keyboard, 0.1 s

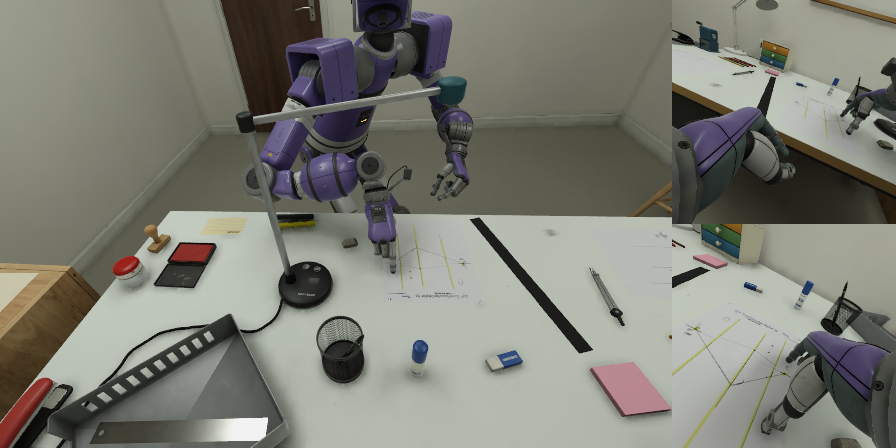R 93 589 546, 17 98 -1, -9 0 -100, 62, tips 15 -6 124, 15 100 125, 7 43 74, -10 40 66. L 263 586 772, -67 64 -36, -47 0 88, 5, tips 15 -32 124, 16 -61 125, 6 -44 74, -10 -40 66. Camera 602, -6 66 75, 100 8 0

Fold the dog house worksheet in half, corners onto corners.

R> w1 q2 z7 L> x1
